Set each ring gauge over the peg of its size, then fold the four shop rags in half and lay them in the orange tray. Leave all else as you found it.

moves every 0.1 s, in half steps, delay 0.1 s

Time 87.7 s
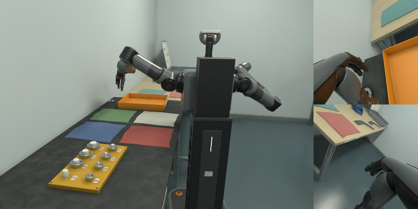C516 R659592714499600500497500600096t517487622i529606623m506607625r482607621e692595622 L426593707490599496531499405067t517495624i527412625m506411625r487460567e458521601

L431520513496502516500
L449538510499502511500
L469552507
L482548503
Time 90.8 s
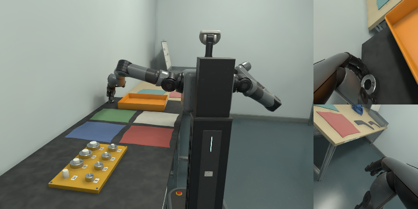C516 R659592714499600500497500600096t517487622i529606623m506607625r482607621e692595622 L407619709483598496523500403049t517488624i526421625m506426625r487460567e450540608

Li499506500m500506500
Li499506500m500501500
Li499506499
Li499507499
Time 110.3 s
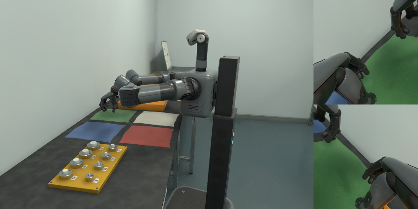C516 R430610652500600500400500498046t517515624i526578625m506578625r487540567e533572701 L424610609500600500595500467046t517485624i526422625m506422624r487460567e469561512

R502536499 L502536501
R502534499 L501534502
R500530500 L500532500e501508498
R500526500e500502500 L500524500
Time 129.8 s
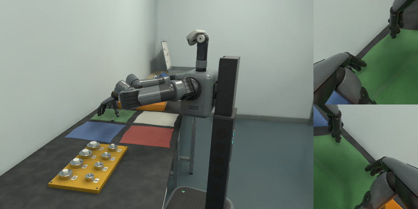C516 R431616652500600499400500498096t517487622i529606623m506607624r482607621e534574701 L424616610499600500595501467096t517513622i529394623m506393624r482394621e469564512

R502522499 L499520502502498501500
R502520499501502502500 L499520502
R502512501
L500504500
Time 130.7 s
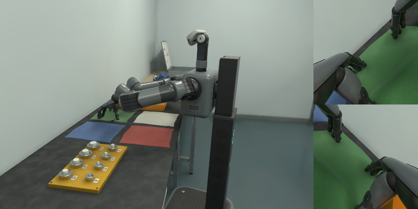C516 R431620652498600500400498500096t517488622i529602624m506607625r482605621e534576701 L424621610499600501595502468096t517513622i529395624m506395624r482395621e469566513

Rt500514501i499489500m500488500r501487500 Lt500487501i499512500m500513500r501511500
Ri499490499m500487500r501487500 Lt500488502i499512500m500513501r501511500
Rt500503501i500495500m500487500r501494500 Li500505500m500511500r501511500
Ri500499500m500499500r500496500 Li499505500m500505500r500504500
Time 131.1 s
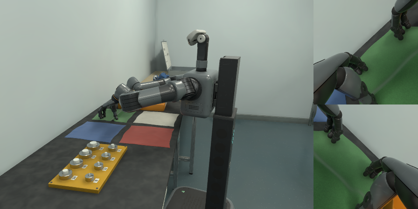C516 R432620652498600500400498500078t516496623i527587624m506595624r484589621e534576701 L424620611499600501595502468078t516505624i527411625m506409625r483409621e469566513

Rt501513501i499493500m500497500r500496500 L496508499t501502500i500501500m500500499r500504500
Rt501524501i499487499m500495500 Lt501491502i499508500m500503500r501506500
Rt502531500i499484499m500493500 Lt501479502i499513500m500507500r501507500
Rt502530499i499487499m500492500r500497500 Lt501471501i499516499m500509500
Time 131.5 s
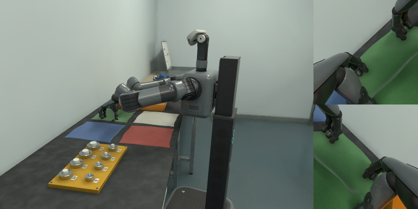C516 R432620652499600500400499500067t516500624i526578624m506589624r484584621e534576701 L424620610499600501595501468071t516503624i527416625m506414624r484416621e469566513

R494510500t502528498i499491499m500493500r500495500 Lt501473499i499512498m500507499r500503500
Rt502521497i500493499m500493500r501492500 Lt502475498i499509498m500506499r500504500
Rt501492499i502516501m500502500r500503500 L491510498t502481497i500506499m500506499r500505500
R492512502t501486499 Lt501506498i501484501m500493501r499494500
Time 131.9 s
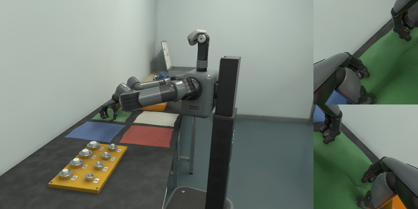C516 R432620652499600500400499500036t516520624i525566623m506580624r485578621e534576701 L425620610499600501595501468040t516484625i526432623m506423623r485422621e469566513

Rt501484499 Lt500512498i502482502
Rt501485499 Lt500514499
R505510503t501486499 L500508500t499512499
Rt501486500 Lt499512500i500499500
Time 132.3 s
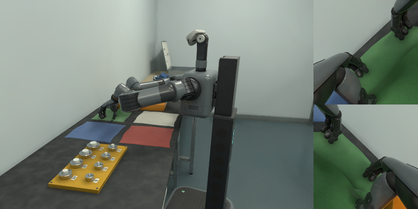C516 R431620652499600500400499500056t517512622i527584624m506585624r484585621e534576700 L423620610499600501595501468055t518487623i527415625m506416624r484415621e469566513

Lt499512500
R500500500 L500500500
Rt500490500
hold
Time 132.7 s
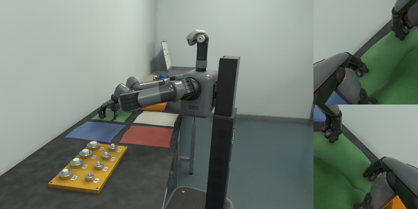C516 R431620652499600500400499500066t518502623i527584624m506585624r484585621e534576700 L423620610499600501595501468065t517496623i527415625m506415624r484415621e469566513

Rt499503500 Lt500502500
Rt499506501 Lt500500501
Rt499508501 Lt500498500
Rt500507500 Lt500497500
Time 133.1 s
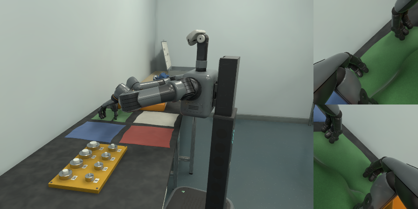C516 R431620652499600500400499500066t517502623i527584624m506585624r484585621e534576701 L423620610499600501595502468067t516498623i527415625m506415624r484415621e469566513

Rt500508500 Lt500496500
Rt500507500 Lt500495500
Lt501495500
Rt500505500 Lt501495500
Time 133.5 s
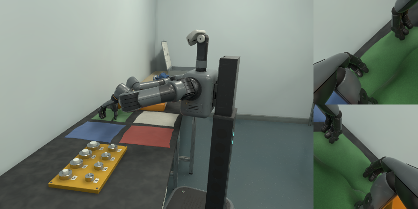C516 R431620652499600500400499500060t517508623i527584624m506585624r484585621e534576701 L424620610499600501595502468063t517494623i527415625m506415624r484415621e469566513

Lt501496500
Lt500496500
Rt500504500i500498500m500499500r500499500 Li500501500m500501500r500501500
R496504501r500495500 L496502501499500498500t500496500r501506500
R494504500499500498500t500501500i500499500r500498500 L494504502t500498500r500502500
R494506500499500496500i500497500m500495500r500497500 L492504502499500498500r500504500
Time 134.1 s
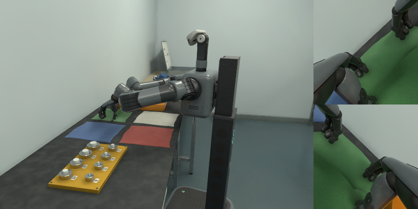C516 R431620652499600500400499500058t516510623i527583624m506585624r484582621e534576700 L423620610500600501595501468058t517490623i527416625m506416624r484418621e469566513

R492506500t501509500i500495500m500498500r500496500 L492504502t500488500i500506500m500503500r500503499
R492504500t501520498i499490499m500496500 L492504502t501477497i499512499m500505499
R494504500t502529495i499485498m500493499r500496500 L492504502t502471495i499515498m500507499r500503500
R494506500t502526494i499486498m500492499r500496500 L492504502t502474495i499514498m500509499r500505500
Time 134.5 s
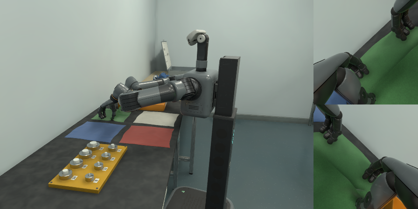C516 R430620652500600499400500500042t517520623i526576624m506581624r485578621e533576699 L422620611500600501595500468040t517478623i526423624m506420624r485421621e469566514

R494504500t502519495i499488498m500490499r501493500 L494502502t502484496i499513498m500510499r501507500
R496502501t501509498i499492499m500490499r501492500 L496502501i499510498m500509499r501509500
R496502501t500501501i500496500m500492500r501492500 L496502501t500500501i500506499m500506500r501508500
R496502501m500494500r501493500 L496500501t499504502i500502500r501507500
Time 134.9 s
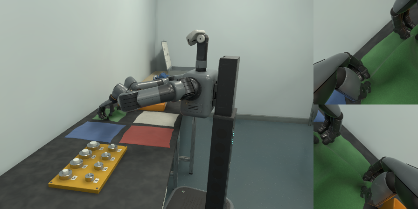C516 R428620652500600499400500500007t519542618i525561622m506570623r485569621e531576699 L420621611500600501595500468007t519458618i525437622m506432623r485431621e468567515

R494502502t499496503r501494500 L496500501t499505503i500500501m500502501r500505500
R494502502t499496502i500500501 L494500502i500500501m500502501r500504500
R496502501t499496502r500497500 L494502502t499503502r500503500
R496502501t499495502i500501501m500499501r500497500 L494502502t499503502i500499501r500503500
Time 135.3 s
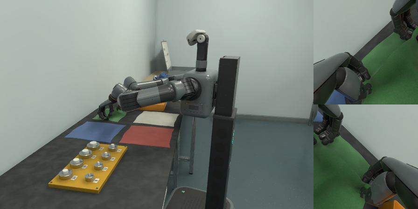C516 R427620652500600499400500500008t518539620i525561623m506567623r486564621e531576698 L420621612500600501595500468010t518462621i525437623m506435623r486436621e468567515

Rt499494502i500502501 Lt499504501m500500501r500503500
Rt499494502r500498500 L498502501
R500504500t499494502r500498500 Lt500503501r500502500
Lt500503501
Li500498501
Rt499495501
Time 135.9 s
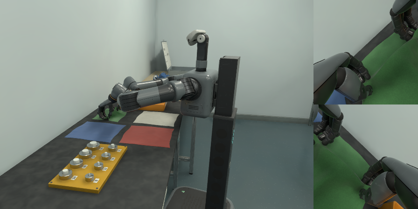C516 R427620652500600499400500500012t518535622i525562624m506566624r486560621e531576698 L419620612500600501595500468014t517467623i525437624m506436624r486440621e468567515

Lt500503501
hold
Lr500501500
Rt499495502i500501501
R500504500t499499501i500499500m500499500 Lt500499500i500501500m500501500
R498504501t500507498i500495498m500496499 L498504501t501491498i500505499m500503500
R496506499t501517494i499489496m500493498r500499500 L497504503t502482494i499509497m500506498
R494506500t502520492i499488496m500493498 L495504504t502478491i499512496m500507498r500501500
R494504502 L494502502t502482493i499511497m500507498r500502500
Rt502516493m500494498r500498500 Li499510497
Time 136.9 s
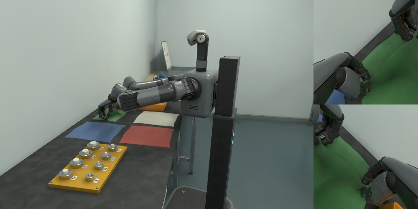C516 R426620652500600499400500500003t517540621i524556622m506563623r486559621e530576697 L419621612500600501595500468000t518458620i525441623m506440623r486441621e468567516

Ri499492497
Rt502516493i499491497 Lt502484493i499512496m500506498r500502500
Rt502517493
Rm500494499r500498500 Lr500502500
Ri499490497 Lt502483493m500506498
Lr500501500
Rt502518493m500494498r500498500
Ri499489496m500493498 Lt502482492i499513495m500507497r500501500
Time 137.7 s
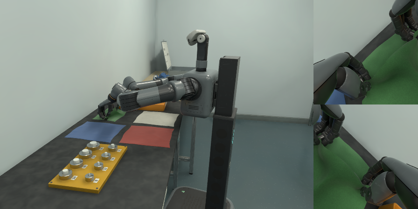C516 R426620652500600499400500500002t517540621i524556624m506561624r487557622e530575697 L418620612500600501595500468000t518457621i525442624m506441624r487445621e468567516

Rt503519492r500498500
R498498501 L498496499
R498486501r500498499 L499484498
R500472500 L499470496
R501458502502502501500t503519492i499488496 L499458496498500499500
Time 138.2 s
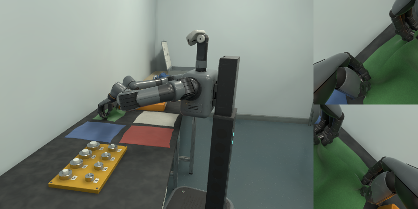C516 R425617652501600499400501500001t517541621i524557624m506559624r487555621e530574697 L418617612500600501595500468000t518457621i525441624m506441624r487446621e468565515

R502450501r500499500 L501452496
R502452499i499487495m500494497 L503452495
R502454499t503520492m500493498r500499500 L503454495
R504452499m500494498r500499500 L501452498e499476498
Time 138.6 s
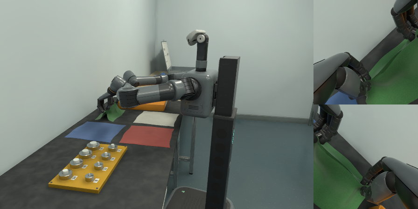C516 R426608652500600500400500501000t517541622i524557624m506559624r487554621e529571698 L418608611501600500595499468000t517457621i525442624m506442624r487446621e468562515

R504452499 L503452497e501472496
R504452499i499486494m500493497r500499500 L505452496
R506452498i499485494r500499500 L503452497
R504454499t503520491e499470504 L503452497
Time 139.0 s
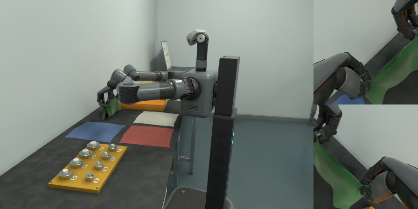C516 R427598652500600500400500501000t517542622i524557624m506559624r487553621e528567698 L419598610501600500595499468000t517457621i525442624m506442624r487446621e468557514

R504454501e496474501 L503454495
R504452501e496480499 L503452495
R504456499e496478499 L503456497
R504460499 L503460497
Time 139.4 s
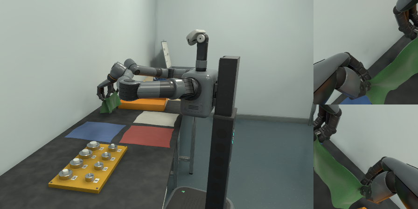C516 R428588652500600500400500501000t517542622i524558625m506559624r487553621e528562699 L420588609501600500595499468000t517457621i525442624m506442624r487446621e468553514

R502466501 L501466498
R502476501 L501478498
R500486500 L502486499
hold
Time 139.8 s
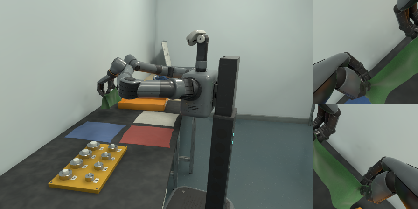C516 R428581652500600500400500501000t517542622i524558625m506559624r487553621e527558699 L420581609501600500595499468000t517457621i525442624m506442624r487446621e468550514

L500500500
hold
hold
hold
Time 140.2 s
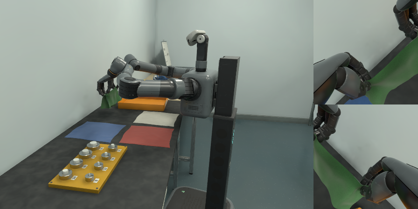C516 R428581652500600501400500501000t517542622i524558625m506559624r487553621e527558698 L420581609501600500595499468000t517457621i525442624m506442624r487446621e468550514

hold
hold
hold
hold
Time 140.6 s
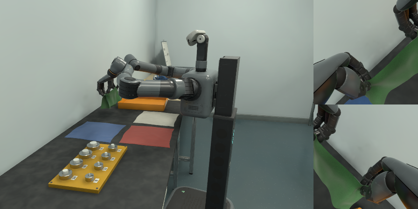C516 R428581652500600501400500501000t517542622i524558625m506559624r487553621e527558698 L420581609501600500595499468000t517457621i525442624m506442624r487446621e468550514

hold
hold
hold
hold
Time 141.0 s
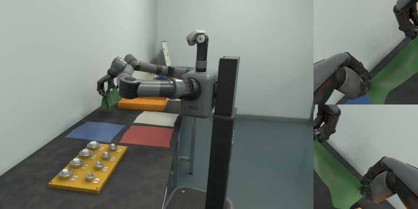C516 R428581652500600500400500501000t517542622i524558625m506559624r487553621e527558698 L420581609501600500595499468000t517457621i525442624m506442624r487446621e468550514

hold
hold
hold
hold
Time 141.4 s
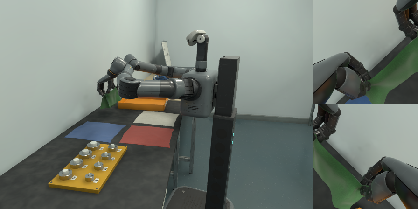C516 R428581652500600500400500501000t517542622i524558625m506559624r487553621e527558698 L420581609501600500595499468000t517457621i525442624m506442624r487446621e468550514

hold
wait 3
R510488499 L510488497
R520474499 L520474499
R533466507 L533466507501498502500
